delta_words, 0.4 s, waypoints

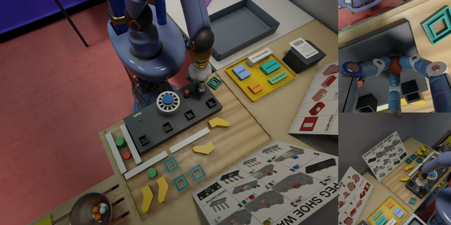R 94 635 402, 7 100 -2, 93 -7 -37, 15, tips 0 -15 145, 14 8 146, -13 7 146. Base. Camera 726, -6 92 40, 100 6 0

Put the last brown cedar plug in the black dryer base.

R right 0 open 6t500497500i502501501m497502500 B501500500
